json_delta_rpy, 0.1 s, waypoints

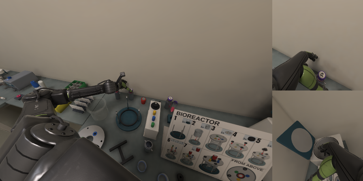R 353 -376 1313, 85 21 -49, 16 -98 -15, 96, tips 15 -12 123, 21 106 124, 4 106 125, -13 107 122, -28 104 102. L 531 365 958, 57 -39 -72, -56 -83 0, 96, tips 15 11 123, 23 -105 124, 6 -103 125, -10 -40 66, -22 -39 60. Base. Head 30 44. Camera 93 41 1432, 63 36 -69, 50 -87 0

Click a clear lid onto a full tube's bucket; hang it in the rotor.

{"right": {"position": {"x": 0.3, "y": -0.4, "z": -0.2}}, "left": {"position": {"x": -0.3, "y": 0.0, "z": 0.2}, "thumb": {"thumb_x": 0.1, "thumb_y": 0.4, "thumb_z": -0.1}, "index": {"index_x": -0.2, "index_y": 0.1, "index_z": 0.3}, "middle": {"middle_x": 0.3, "middle_y": -3.6, "middle_z": 0.1}, "ring": {"ring_x": -0.1, "ring_y": -0.6, "ring_z": -0.9}, "little": {"little_x": 0.5, "little_y": -0.5, "little_z": -0.4}}, "base": {"forward": -0.2, "left": 0.1, "turn_left": 0.0}, "head": {"pan": -0.5, "tilt": 0.0}}
